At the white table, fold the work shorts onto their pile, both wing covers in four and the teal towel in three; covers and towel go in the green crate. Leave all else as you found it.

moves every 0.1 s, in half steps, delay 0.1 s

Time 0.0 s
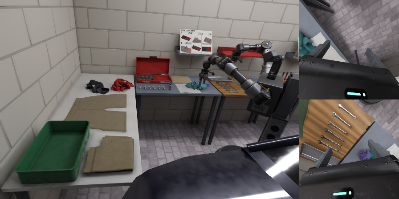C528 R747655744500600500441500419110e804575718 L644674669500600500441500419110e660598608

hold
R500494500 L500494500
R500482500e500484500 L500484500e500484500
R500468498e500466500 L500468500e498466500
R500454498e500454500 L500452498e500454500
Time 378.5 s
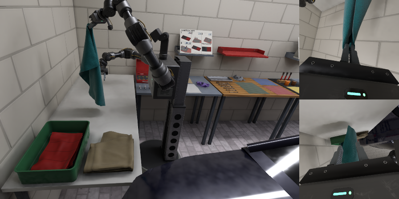C528 R394665634514549414599500516040e446618720 L399543564430557543447500415004e481540499

L502498498500518500500
L504498500502520500500
L504498500502524500500
L504500498500526500500
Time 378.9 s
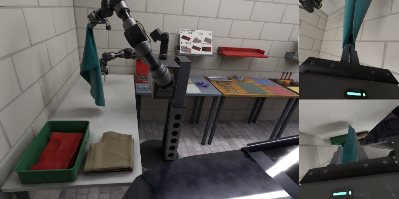C528 R394665634514550414599500516040e446618720 L399543564436557552437500422004e480541496

L504500496500528500500
L506498498500528500500
L506498498500526500500
L506500498500526500500
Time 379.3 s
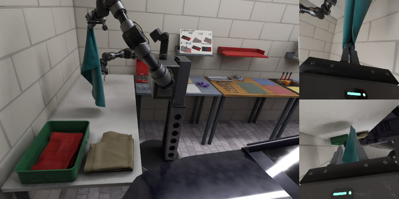C528 R394665634514550414599500516040e446618720 L400543563448557563423500436004e478543494

L506500498500528500500
L506498498500528500500
L504498498500526500500
L506500498500526500500
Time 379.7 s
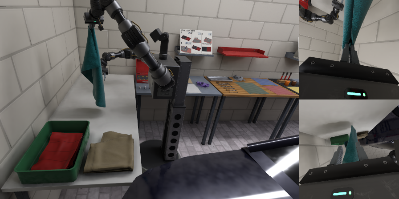C528 R394665634514550414599500516040e446618720 L401542563461557572412500452004e477544497

L506500496500526500500
L506498496500526500500
L506498496500526500500
L506498496500522500500
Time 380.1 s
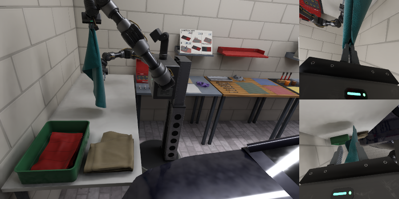C528 R394665634514550414599500516040e446618720 L402542562475558578405500470004e475542503

L504500496502518500500
L504500498502518500500
L504500496500516500500
L504500498500512500500
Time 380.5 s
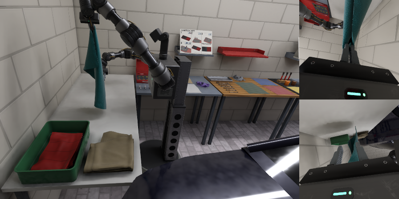C528 R394665634513550414599500516040e446618720 L403542561487557581401500484004e473543507

L504500500500508500500
L504500498500506500500
L502498498
hold
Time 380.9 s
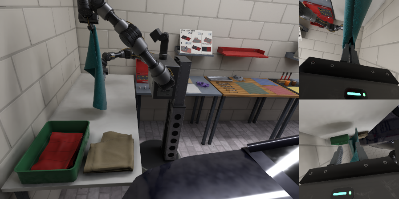C528 R394665634514550414599500516040e446618720 L403542561492558581400500490004e472543508

hold
hold
hold
hold
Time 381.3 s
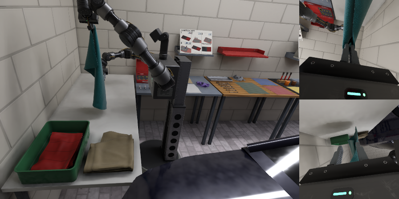C528 R394665634514550414599500516040e446618720 L403542561492558581400500491004e472543508

hold
hold
hold
hold
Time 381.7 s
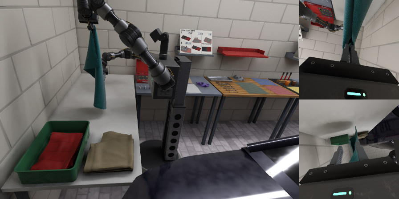C528 R394665634514550414599500516040e446618720 L403542561492558581400500491004e472543508

hold
hold
hold
hold
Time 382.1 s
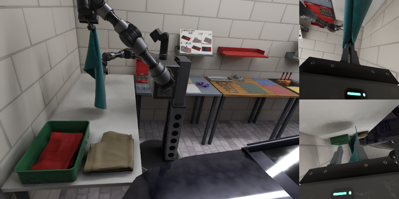C528 R394665634514550414599500516040e446618720 L403542561492558581400500491004e472543508

hold
hold
hold
hold
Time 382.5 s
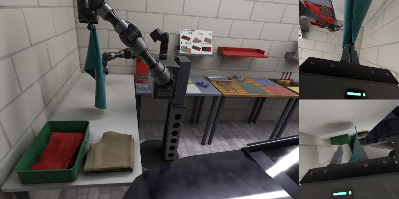C528 R394665634514550414599500516040e446618720 L403542561492558581400500491004e472543508

hold
hold
hold
hold
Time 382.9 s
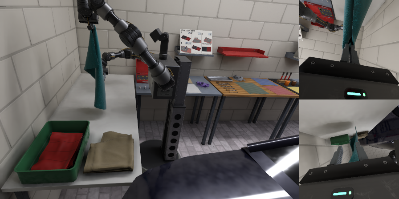C528 R394665634514550414599500516040e446618720 L403542561492558581400500491004e472543508

hold
hold
hold
hold
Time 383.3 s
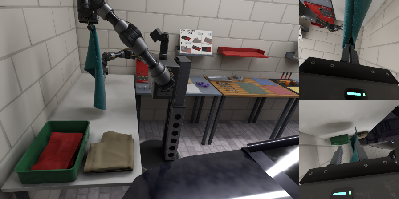C528 R394665634514550414599500516040e446618720 L403542561492558581400500491004e472543508

hold
hold
hold
hold
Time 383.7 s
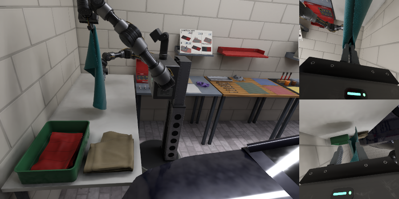C528 R394665634514550414599500516040e446618720 L403542561492558581400500491004e472543508

hold
hold
hold
hold
hold
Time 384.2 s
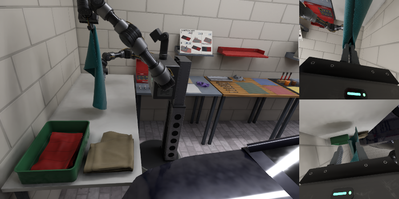C528 R394665634514550414599500516040e446618720 L403542561492558581400500491004e472543508

R506502490500502500494
R510504480500504500500
R516506470500508500500
R522506460498512500500
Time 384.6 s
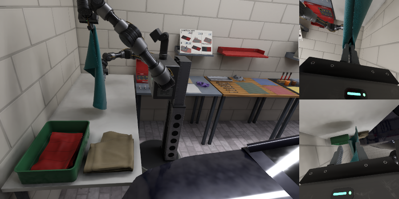C528 R395666632512550414599500514035e447619720 L403542561492558581400500491004e472543508

R528508450498516500500
R532508440498518500500
R534508438498518500500
R534508438498518500500
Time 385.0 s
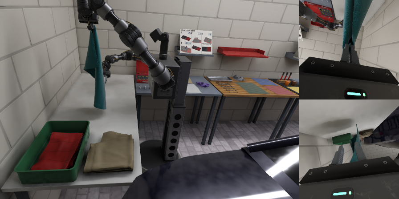C528 R401668622503549413600500504034e450625722 L403542561492558581400500491004e472543508

R530508446498516500500
R524508454498514500500e498512496
R518506466498510500500
R514504476498508500500
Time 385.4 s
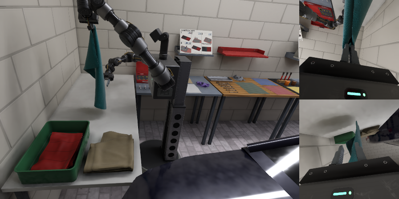C528 R407669610493548412600500492034e450629722 L403542561492558581400500491004e472543508

R508502488
hold
hold
hold
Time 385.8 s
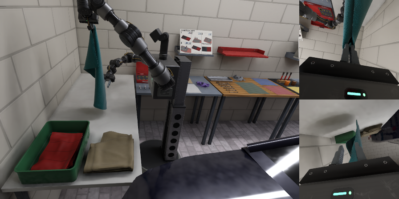C528 R409670607490547412599500488034e449630721 L403542561492558581400500491004e472544509

hold
hold
hold
hold
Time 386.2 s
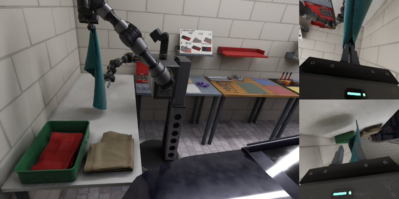C528 R409670607490547412599500488034e449630721 L403542561492558581400500491004e472544509

hold
R496500494496496500494
R492500486492492500500
R486500478488486500500
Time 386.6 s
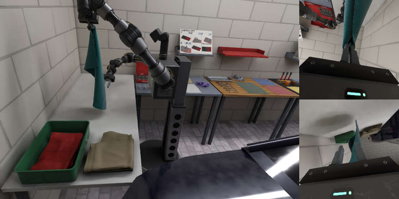C528 R409670607491546412599500489032e449630721 L403542561492558581400500491004e472544509

R482500472484482500500
R478500466480478500500
R474500462478476500500
R476500464478478500500
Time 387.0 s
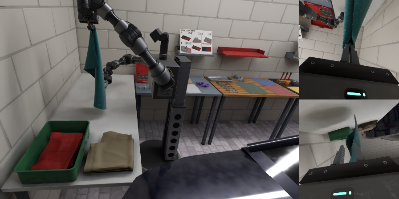C528 R405670601502536407600499502028e445634715 L403542561492558581400500491004e472544509

R480500468482480500500
R486498478486486500500
R490498484490490500500
hold
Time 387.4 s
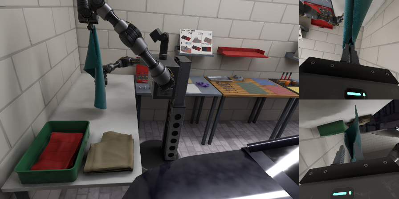C528 R401670594517523404599500517028e438639705 L403542561492558581400500491004e472543509

hold
R500500500500500500500
hold
hold
